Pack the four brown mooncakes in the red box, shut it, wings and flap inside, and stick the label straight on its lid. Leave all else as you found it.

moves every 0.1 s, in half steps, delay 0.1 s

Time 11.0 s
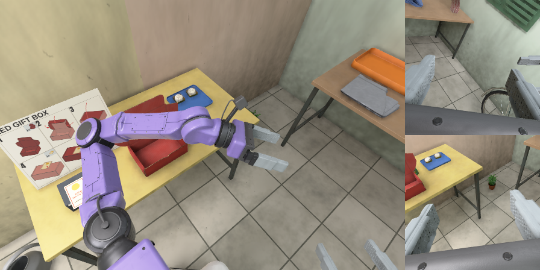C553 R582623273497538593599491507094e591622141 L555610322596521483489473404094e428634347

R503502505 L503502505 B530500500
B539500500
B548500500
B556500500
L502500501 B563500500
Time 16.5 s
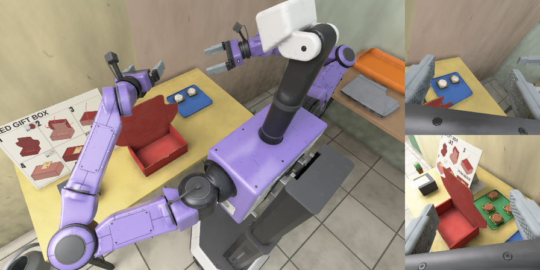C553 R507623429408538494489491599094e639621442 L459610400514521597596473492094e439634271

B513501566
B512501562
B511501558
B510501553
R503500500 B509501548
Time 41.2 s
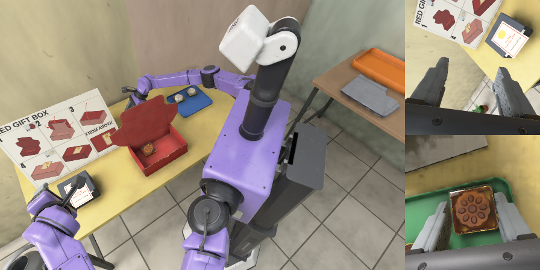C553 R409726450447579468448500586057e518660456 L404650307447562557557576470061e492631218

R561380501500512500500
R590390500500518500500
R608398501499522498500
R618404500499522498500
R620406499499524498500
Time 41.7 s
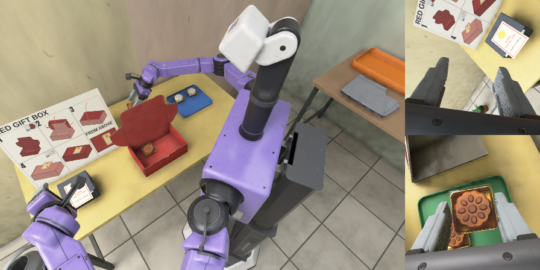C553 R423702451444579474457499590057e539648470 L404650307447562557557576470061e492631218

R620406499499524498500
R620406499499524498500
R620406499497524499500
R620406499499524498500
R617406498499524498500
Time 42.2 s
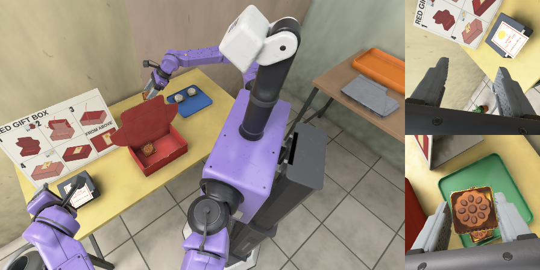C553 R444686451441579483471499596057e559641474 L404650307447562557557576470061e492631218

R612404495499526498500
R599398487499528498500
R583392477499530496500
R564384465500534494500
R548380455500538494500
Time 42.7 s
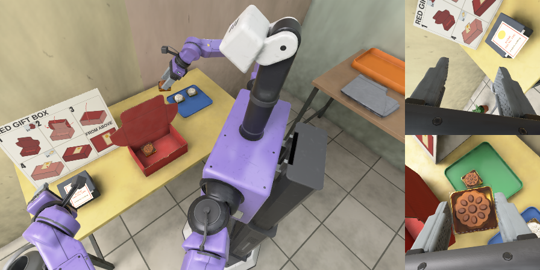C553 R466664449439579494491500600057e580634471 L404650307447562557557576470061e492631218

R533380445500542494500
R523384436500546494500
R513406424498546494500e387470514
R504432415498548494500
R493472401498548494500
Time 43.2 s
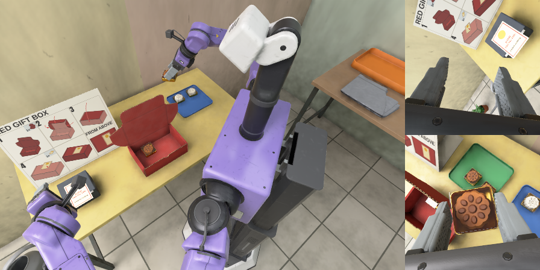C553 R472644439443582510517500599057e570630473 L404650307447562557557576470061e492631218

R483504390498550494500
R476534382499550496500
R474552380499550496500
R476570392499544498500
R479586410500540500500
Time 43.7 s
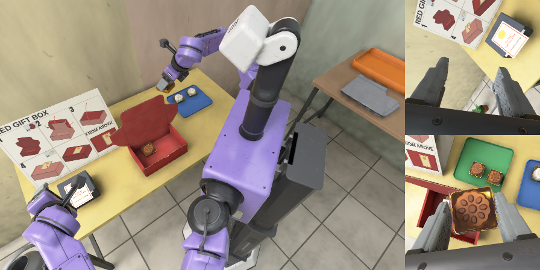C553 R469644418452584526548500587057e540622470 L404650307447562557557576470061e492631218

R483604436501532502500
R487620460501526504500
R489634480503522503500
R492642494504518505500
R494648500506516504500e466574486
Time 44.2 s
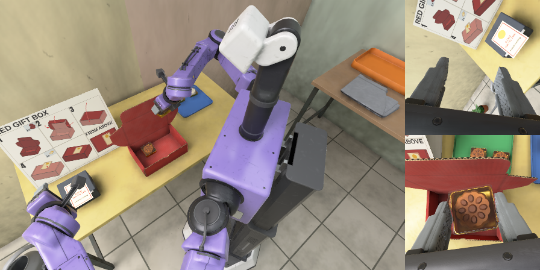C553 R465664405459583538567500574057e521624462 L404650307447562557557576470061e492631218

R495650504504516507500
R495650504504514507500
R494650506504514507500
R491648511504512505500
R487646517503510503500
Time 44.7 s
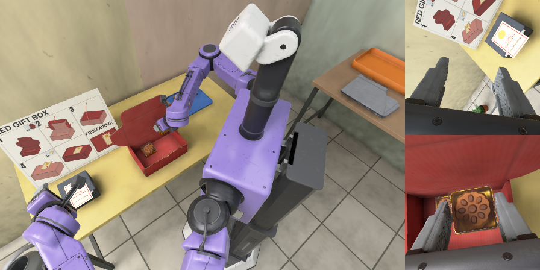C553 R464693406461580545575500566057e515638459 L404650307447562557557576470061e493630218

R483640525
R481628527
R484608522
R490586516
R496556508
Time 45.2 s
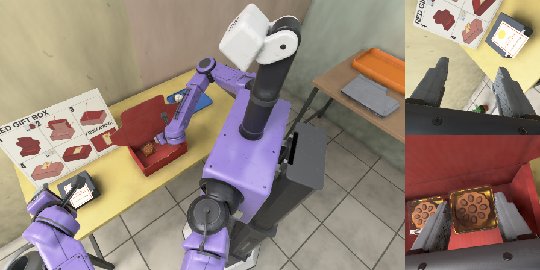C553 R460720409462579548578500562057e515653456 L404650307447562557557576470061e493630218

hold
hold
hold
hold
R501500502500500500511
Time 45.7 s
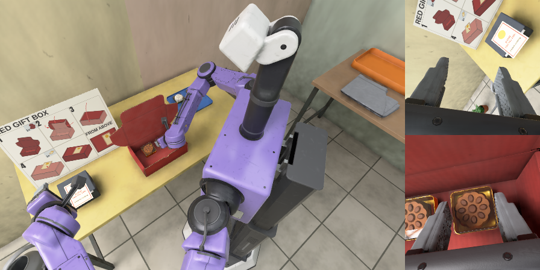C553 R460727410461579548578500562057e516657455 L404650307447562557557576470061e493630218

hold
hold
R500500500
R503476495
R509432489
R515388481499498498500
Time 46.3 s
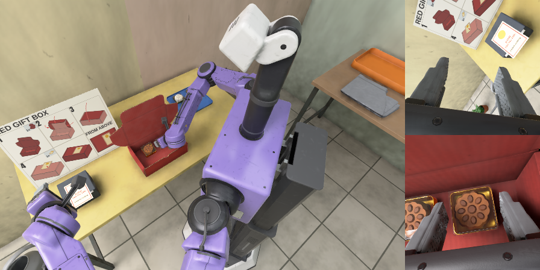C553 R460727410461579548578500562068e516657456 L404650307447562557557576470061e493630218

R522362476499496496500
R524352477496490493500
R523348486493484490500e522430529
R520346496487478485500e538432534
R518346503486476483500e548438537 Le496510501
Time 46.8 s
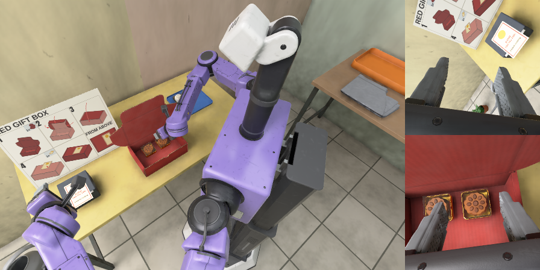C553 R464702406461581545575500566068e516643459 L404650307447562557557576470061e493630218

R514346506486474483500
R515348508486472483500
R515358520487470487500
R516372537490466489500
R518392563493462492500
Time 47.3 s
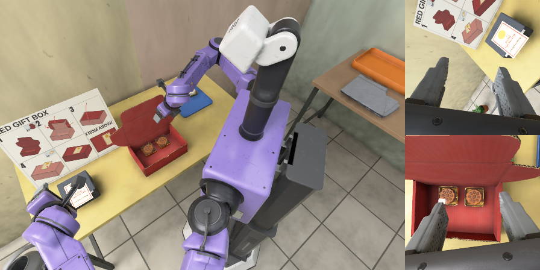C553 R467670408464589529561499579068e528629467 L404650307447562557557576470061e492632218

R518412589497456497500
R519434611498452501500
R517454625501450504500
R512480627502450508500
R501510620503454510500
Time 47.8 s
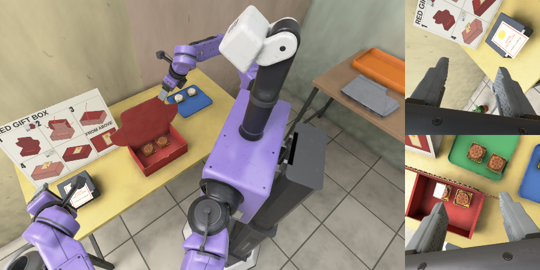C553 R470656424459590516537500593068e549629473 L404650307447562557557576470061e492632218

R488548605503456510500
R474582588501458510500
R464610571501458510500
R457628554501458508500
R453638538501456504504
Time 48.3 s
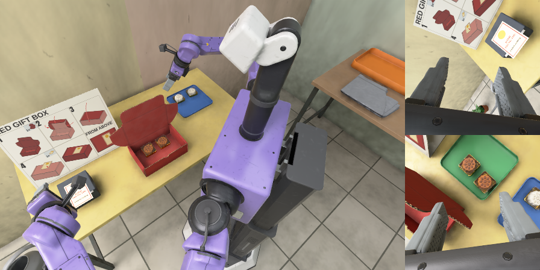C553 R467664444451587503507500600068e571634473 L404650307447562557557576470061e492632218

R449644525502452499500
R448648515503450495507e449536504
R449650510502448493500
R448650508502448493503
R448650508502448493500
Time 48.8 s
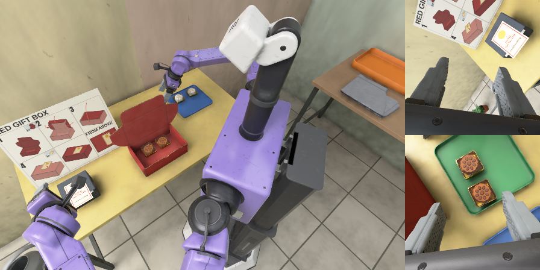C553 R457695450454588486471500596078e563642474 L404650307447562557557576470061e492631218

R458624505503458495500
R472582503501472497500
hold
R497512497
hold
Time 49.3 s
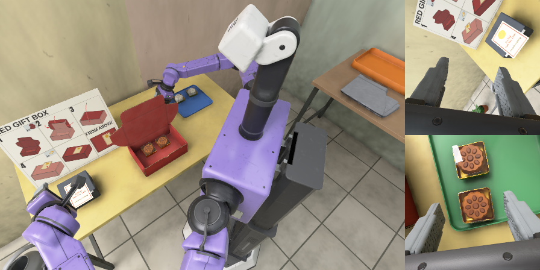C553 R450713452460589477450500587078e554647473 L404651307447562557558576470061e492631218

hold
hold
hold
R500528500
R500556500
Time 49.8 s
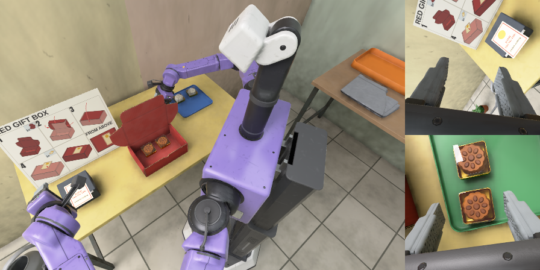C553 R450714452460589477450500587078e554647473 L404650307447562557557576470061e492631218

R500576500
R500574500
R500554500
R502534499
R500516500
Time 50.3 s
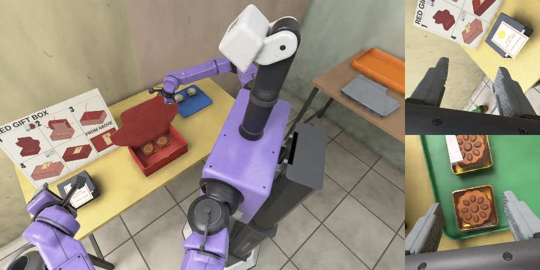C553 R450726452460589477450500587078e551651472 L404650307447562557557576470061e492631218

R500506500
hold
R500500500502500499472
hold
hold
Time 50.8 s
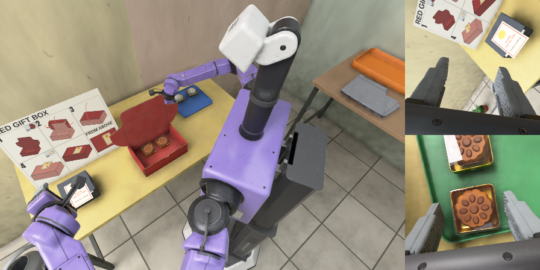C553 R450728452460589477450500587057e551651472 L404650307447562557557576470061e492631218

hold
hold
hold
R502454499500500500504e509492503
R504410499
R514370498499508503500
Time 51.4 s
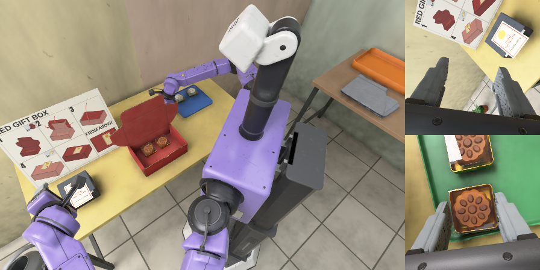C553 R450725451461589478450500587057e551651472 L404650307447562557557576470061e492631218

R529358493497514503500
R541358489497522503500
R550358486497526503500
R554362485497528503500
R555364482497530503500
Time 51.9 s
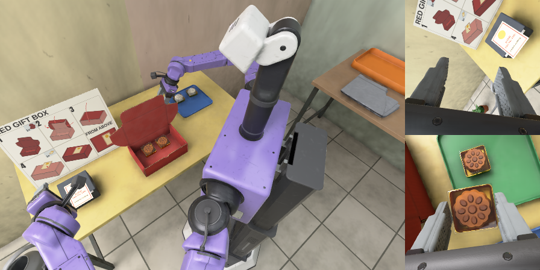C553 R456698450456588482460499592057e562642474 L404650307447562557557576470061e492631218

R555364476499532503500
R558366471500534500500
R560368464499536496500
R560374458500536494500
R557380450499538492500
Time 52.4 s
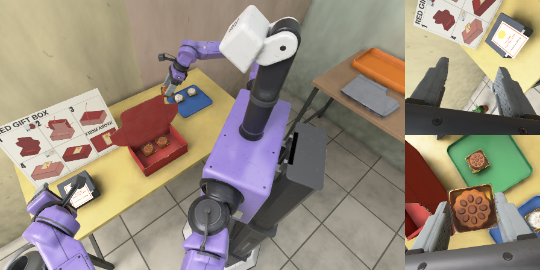C553 R469669444452587492484500599057e574635473 L404650307447562557557576470061e492631218

R550388440501538491500
R537402425499538490500e435480508
R523418408499538492500
R505442391499536492500
R490464379500536494500
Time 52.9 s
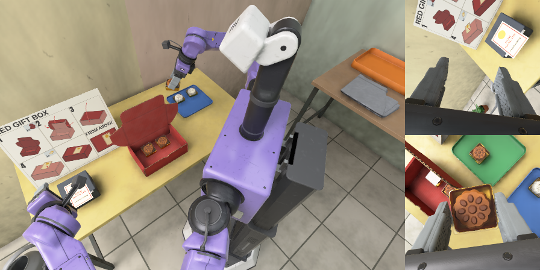C553 R476652432456590503507500600057e567632474 L404650307447562557557576470061e492631218

R478496381501536496500
R471526390499536498500
R466562408500538500500
R463588424501538502500
R460610435501538502500
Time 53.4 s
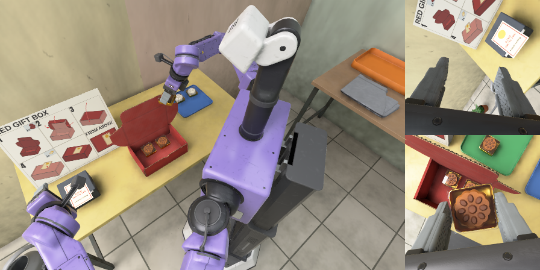C553 R471654410461591514532499595057e540626471 L404650307447562557557576470061e492631218

R459622440501538502500e399542459
R458628442501538504500
R458630442501538504500
R458630442501538504500
R458628442501538504500
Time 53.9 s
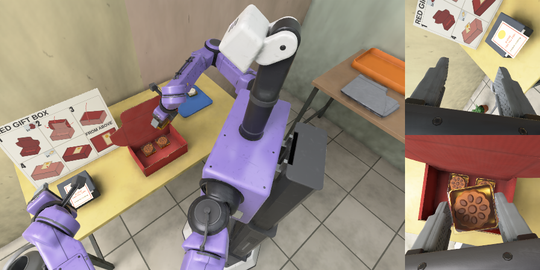C553 R463678398465590525556499583057e519632462 L404650307447562557557576470061e492631218

R459630444501538504500
R459630446501536504500
R466634452501530502500
R473636462499524503500
R484634476499516503500
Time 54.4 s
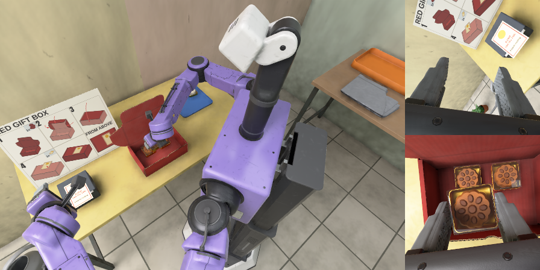C553 R454706387471589535575499566057e503647445 L404650307447562557558576470061e492631218

R493628490
R499610498
R503588501e513558489
R503556501500498500500
hold
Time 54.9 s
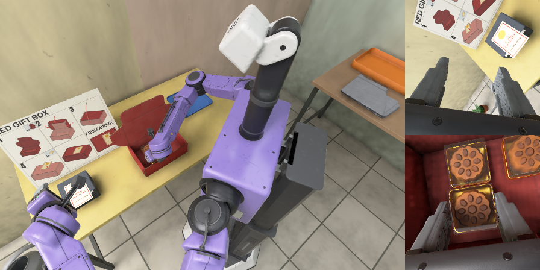C553 R453727385471589535578500563057e503660441 L404650307447562557557576470061e492631218

hold
hold
hold
hold
R500500500500500500511
hold
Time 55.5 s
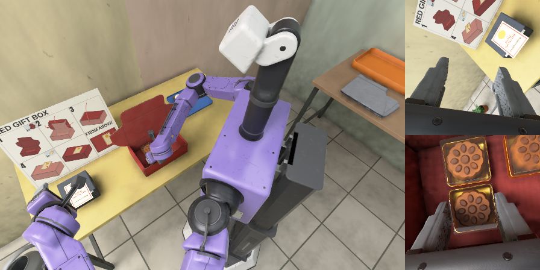C553 R453728385471589535578500563057e504661441 L404650307447562557557576470061e492632218

hold
hold
R500476500
R502432499
R504388505499498498500
R511366513499494498500
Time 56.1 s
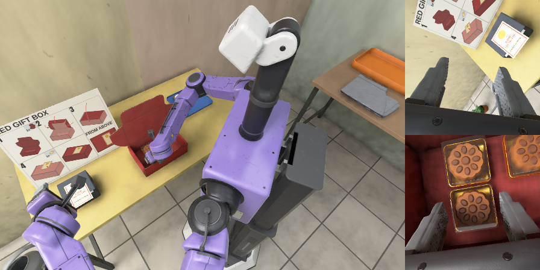C553 R453723385471589535578500563068e503657442 L404650307447562557557576470061e492632218

R522364529496486495500
R534370548496476493500
R546374563493468490500
R552378571493466490500
R555380573492464488500
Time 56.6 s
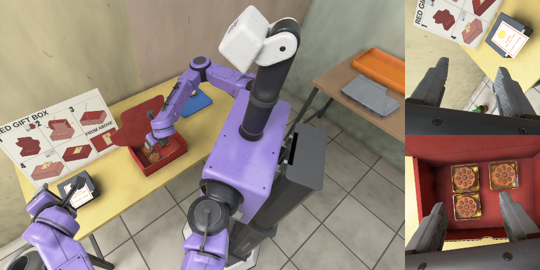C553 R458697393470591529569500573068e511642455 L404650307447562557557576470061e492632218

R557380572494464489500
R555382573494462489500
R554386575494462489500e614460560
R550396585495462491500e625470554
R546408597496460495500e634480545
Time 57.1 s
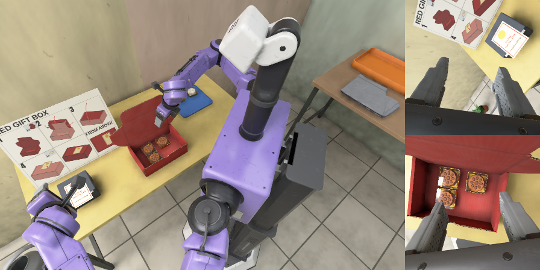C553 R469674407471594517548500588068e533633469 L404650307447562557557576470061e492631218

R540424609498458501500e644490535
R531440622499458504500
R523460629502458508500
R510480629504458511500
R487508616504460513500
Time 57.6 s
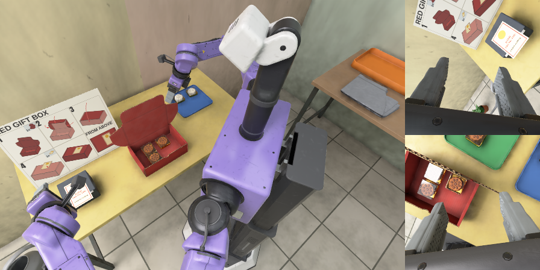C553 R476661429466594507522501598068e561632474 L404650307447562557557576470061e492631218

R459540595504464518500
R434572570501468516500
R418596545501468515500
R411608525501464510503
R408616507500460506500
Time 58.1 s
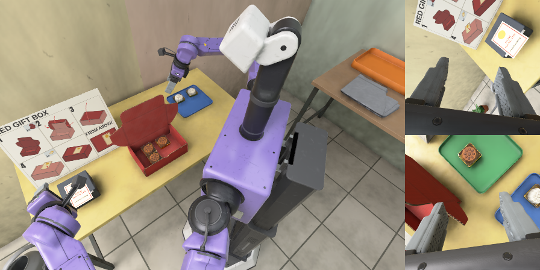C553 R468669445457590499500501600068e569635474 L404650307447562557557576470061e492631218

R406618495501458504504
R406620488501458502500e415544498
R405620485501458502500
R405622485501458502500
R405620485501456502505
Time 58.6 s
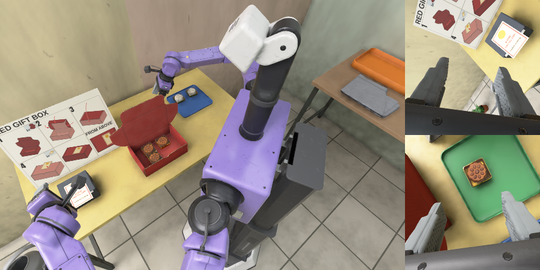C553 R450691445457589487472500596073e555642474 L404650307447562557557576470061e492631218

R407620484500456500500
R422600485500464500500
R450566489
R477532493501490502500
hold
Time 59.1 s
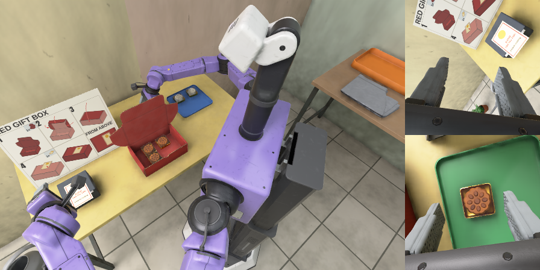C553 R433713443462589476448501585078e536650469 L404650307447562557558576470061e492631218

hold
hold
hold
hold
R497500499
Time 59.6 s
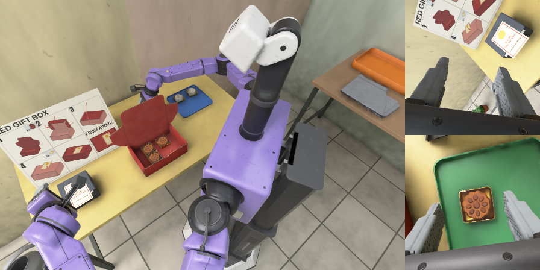C553 R432714442462589476447500585078e535651468 L404650307447562557557576470061e492631218

hold
hold
hold
R497528499
R497556499500502500500
R499576498
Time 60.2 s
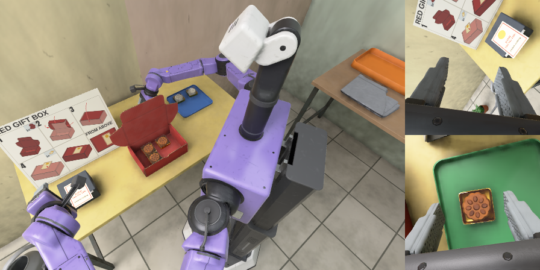C553 R432715442461589476447500585078e535651468 L404650307447562557557576470061e492631218

R500574500
R500556500
R500534500
hold
R502506499
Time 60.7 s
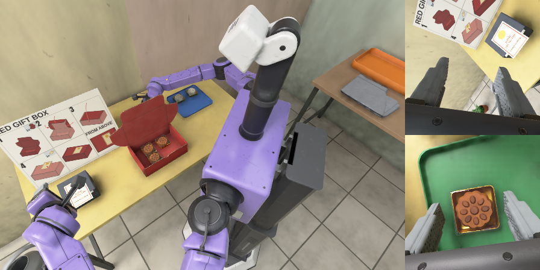C553 R432727442461589476447500585078e533656466 L404650307447562557557576470061e492631218

hold
R500500500500500500472
R500500500
hold
hold
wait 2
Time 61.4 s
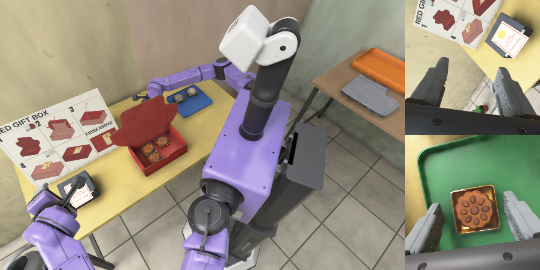C553 R432728442461589476447500585078e533656466 L404650307447562557557576470061e492631218

hold
hold
hold
R500500500500500500504
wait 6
R501500502
hold
hold
R503454501e511488507
R509410501500504500500
R525374507500514500500
R548368512500524500500
